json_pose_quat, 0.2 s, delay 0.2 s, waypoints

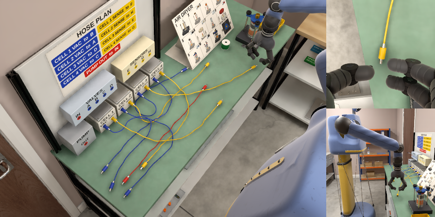R 562 -713 67, 0 0 -100, 100 -10 0, 18, tips 0 -21 159, 15 19 160, -15 20 160. Base. Camera 115 464 1319, 39 -40 -83, -72 -70 0
{"arm": {"position": [0.562, -0.713, 0.067], "rotation": [0.001, 0.741, 0.671, -0.001], "gripper": 0.018, "thumb": [0.000, -0.021, 0.159], "index": [0.015, 0.019, 0.160], "middle": [-0.015, 0.020, 0.160]}, "base": [0.000, 0.000, 0.000]}

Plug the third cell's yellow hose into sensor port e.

{"arm": {"position": [0.564, -0.705, 0.054], "rotation": [0.002, 0.740, 0.672, -0.002], "gripper": 0.019, "index": [0.015, 0.021, 0.160]}}
